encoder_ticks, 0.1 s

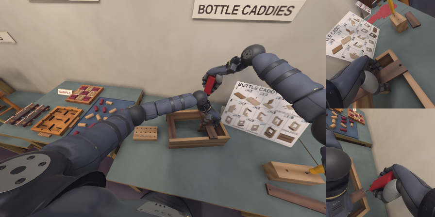R joints 89 20 -77 59 97 -66 -25, 678 -46 295, 0 0 -100, 49 87 0, 36, tips 15 21 124, 21 73 125, 4 71 125, -12 69 122, -27 68 109. L joints 61 7 -68 71 68 -62 -12, 559 -106 114, -8 -1 -100, -38 92 2, 40, tips 15 -19 124, 21 -74 126, 4 -74 126, -13 -74 122, -28 -69 109. Torso joints 742. Base. Head 20 47. Camera 125 27 653, 64 23 -73, 34 -94 0
3055,2272,1175,2715,3152,1298,1768,36,15,21,124,21,73,125,4,71,125,-12,69,122,-27,68,109,2744,2125,1277,2851,2823,1345,1912,40,15,-19,124,21,-74,126,4,-74,126,-13,-74,122,-28,-69,109,742,0,0,2048,2274,2583

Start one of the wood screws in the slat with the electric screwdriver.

3055,2272,1175,2714,3152,1298,1768,21,17,56,112,20,52,120,5,60,120,-12,65,120,-27,69,109,2743,2124,1276,2850,2821,1345,1914,25,17,-39,120,21,-64,123,4,-67,124,-12,-72,121,-27,-69,109,742,0,0,2048,2274,2583
